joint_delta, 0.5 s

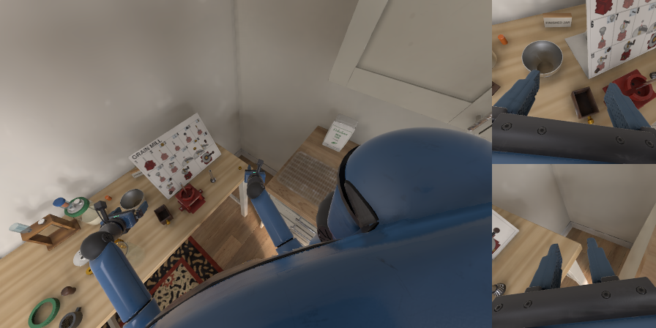R joints 3 -13 108 -34 -44 -137, 530 -339 146, 74 -42 -53, -52 -85 -5, 38. L joints 13 -4 114 24 -65 152, 571 227 212, 74 -19 -64, -25 -97 0, 94. Torso joints 815. Base. Camera 110 -63 894, 51 -28 -82, -49 -87 -1

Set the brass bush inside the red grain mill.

R447666255493511519500 L501500501501500499500 B500500500
